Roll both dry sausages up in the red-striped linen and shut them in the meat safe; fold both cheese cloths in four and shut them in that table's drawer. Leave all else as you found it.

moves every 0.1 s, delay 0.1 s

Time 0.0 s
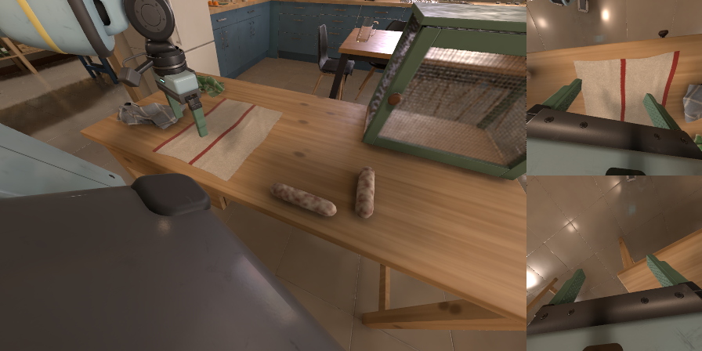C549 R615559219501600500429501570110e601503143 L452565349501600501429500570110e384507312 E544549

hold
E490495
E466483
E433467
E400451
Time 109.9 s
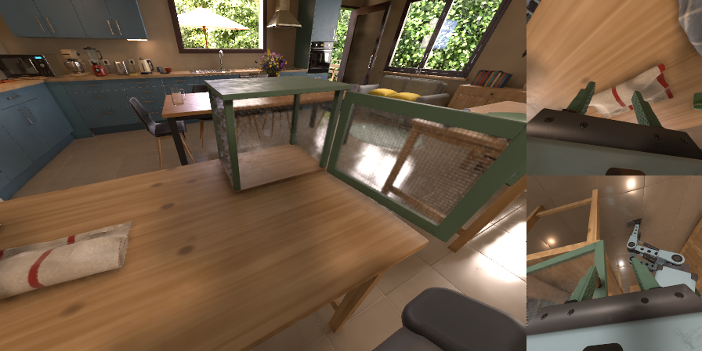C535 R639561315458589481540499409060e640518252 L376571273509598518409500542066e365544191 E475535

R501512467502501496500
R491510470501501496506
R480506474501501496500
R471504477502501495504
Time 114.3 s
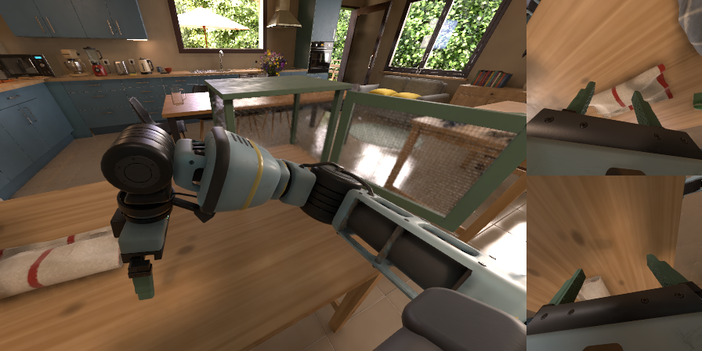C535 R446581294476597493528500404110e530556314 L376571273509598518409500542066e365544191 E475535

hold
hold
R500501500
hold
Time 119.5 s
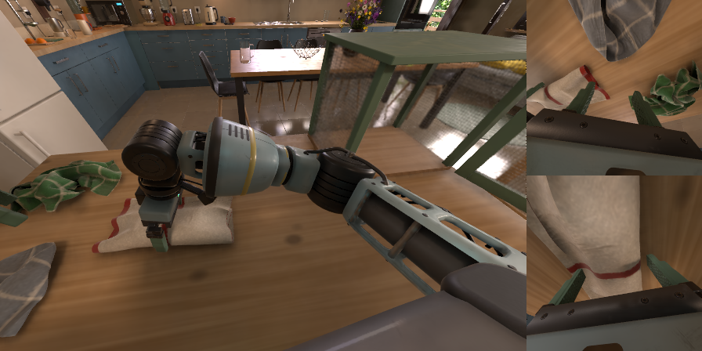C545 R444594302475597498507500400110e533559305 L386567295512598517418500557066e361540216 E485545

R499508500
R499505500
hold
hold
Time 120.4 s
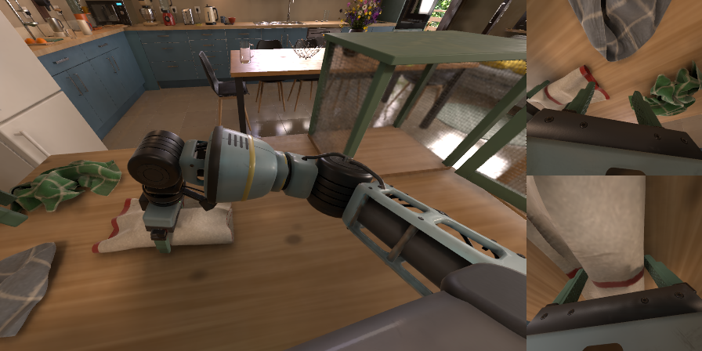C545 R444598302475597499507500400101e533561304 L386567295512598517418500557066e361540216 E485545

R500500500500500500491
R500500500500500500491
R500500500500500500491
hold
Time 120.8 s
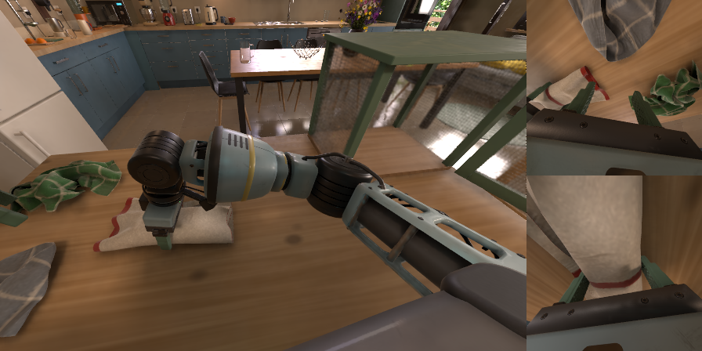C545 R444598302475597498508500400085e533561304 L386567295512598517418500557066e361540216 E485545

hold
R500500500500500500491
hold
hold
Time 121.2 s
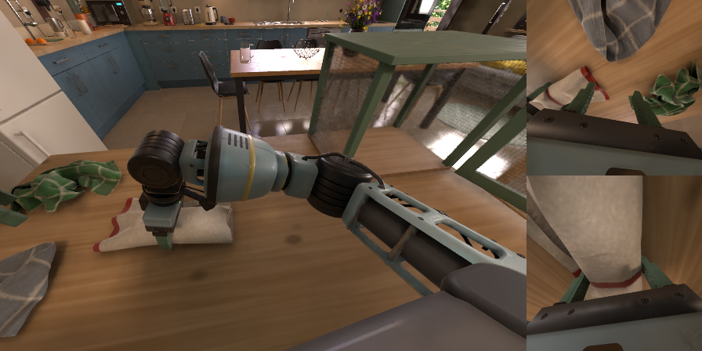C545 R444598302475597498508500400084e533561304 L386567295512598517418500557066e361540216 E485545

R500499500
R501498500
R501496500
R501493500
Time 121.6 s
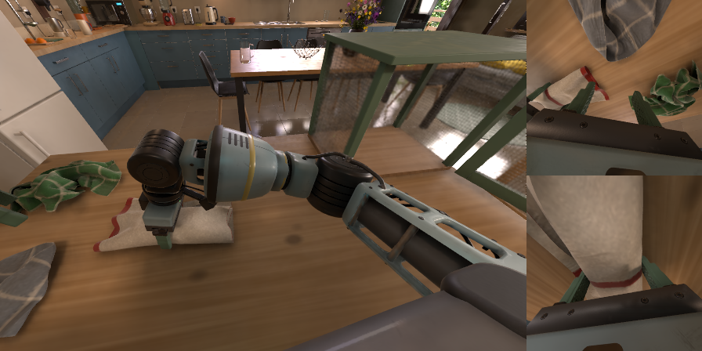C545 R444597302475597498508500400084e533561304 L386567295512598516418500557066e361540216 E485545

R502490500
R503489499
R504488499
R506486499
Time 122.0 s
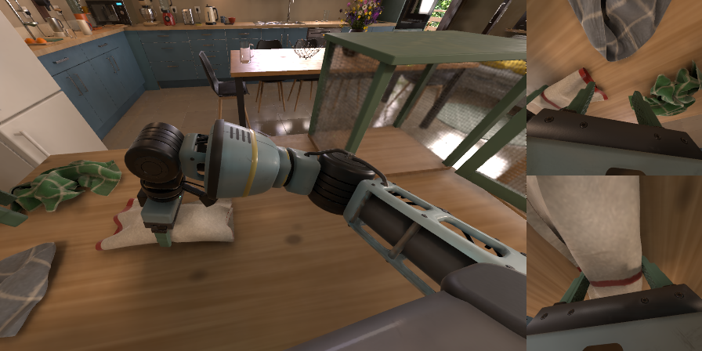C545 R445594302475597499508500400084e534559305 L386567295512598516418500557066e361540216 E485545

R509486499499499501500e508493505
R511487499e510493505
R512488499500499500500
R512489499500499500500
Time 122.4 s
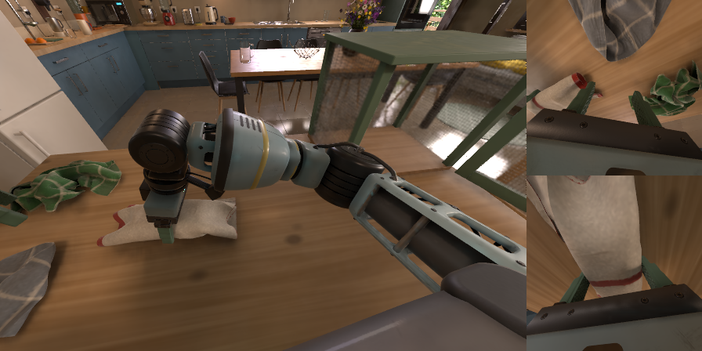C545 R449589302474597498509500400084e537557307 L386567295512598517418500557066e361540216 E485545

R511490499500499500500
R510491499500499500500
R507493500
R504495500
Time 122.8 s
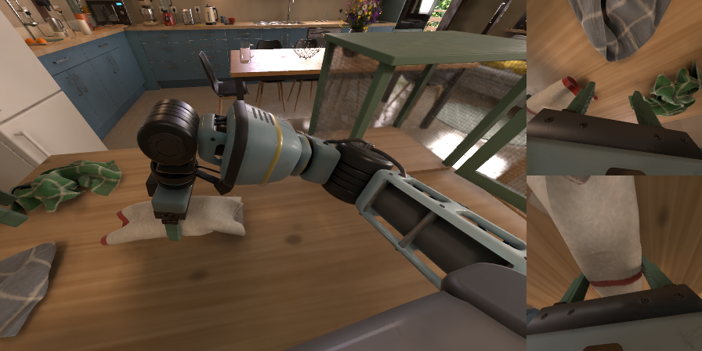C545 R454585302474597497510500400084e541556308 L386567295512598516418500557066e361540216 E485545

hold
hold
hold
hold
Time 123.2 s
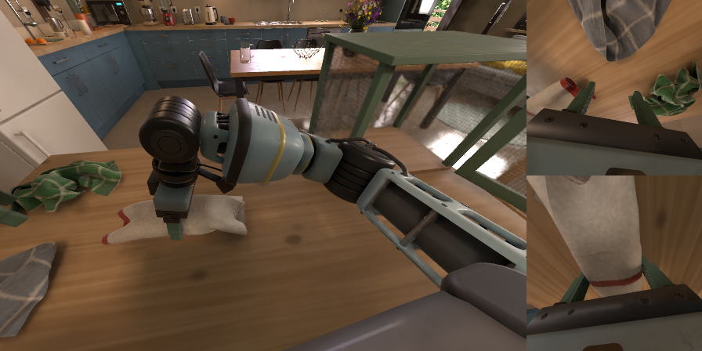C545 R454584302474597497510500400084e541556308 L386567295512598516418500557066e361540216 E485545

hold
R504498499
R510497499500499501500
R517495499
R523493499
R530492498
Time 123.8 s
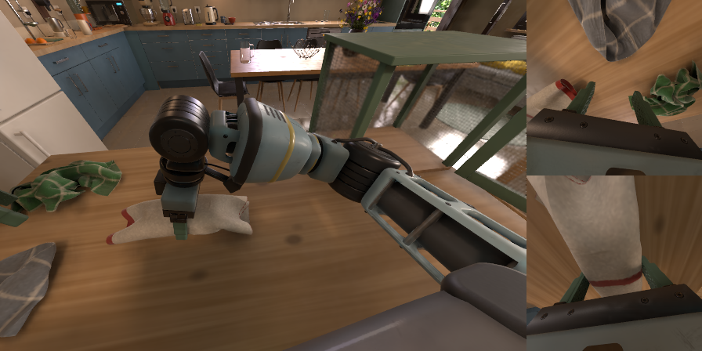C545 R458584301473596497511500401084e545556309 L386567295512598517418500557066e361540216 E485545

R534491497500499499500
R535490497
R535490497
R535491498499499500500e532497502
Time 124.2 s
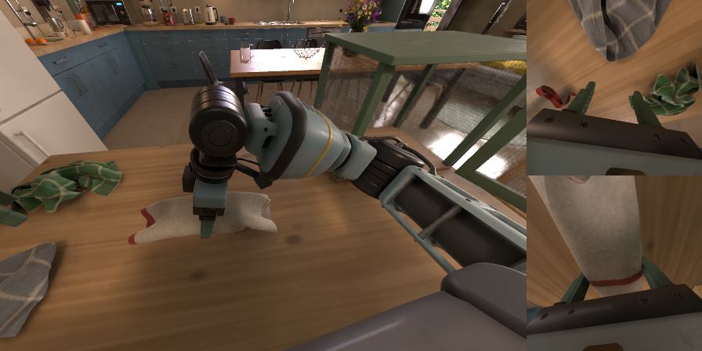C545 R472580300474597497512500401084e557556311 L386567295512598517418500557066e361540216 E485545

R536491498
R537492498
R538493498
R538495499500499500500
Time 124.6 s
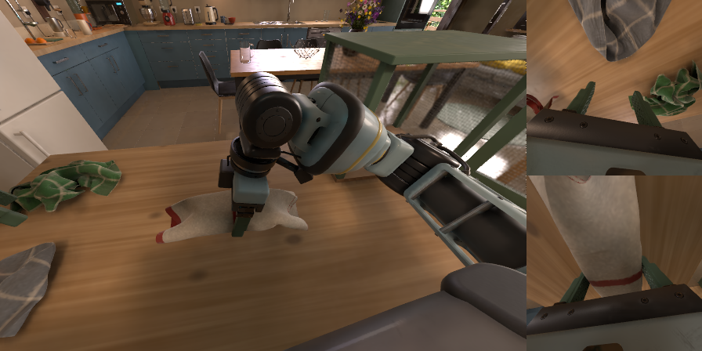C545 R487577299474596496513500401084e571556311 L386567295512598517418500557066e361540216 E485545

R539497500
R540499501
R541499501
R541499500500499500500
